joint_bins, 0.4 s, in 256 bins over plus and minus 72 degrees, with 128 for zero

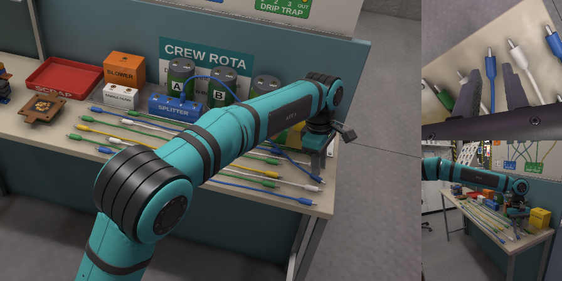R joints 16 23 80 -13 76 -95, 845 -269 53, -3 -22 -97, -99 13 0, 26. Camera -41 -331 860, 69 29 -67, 45 -89 7

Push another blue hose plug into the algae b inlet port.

128 128 128 128 128 128 61
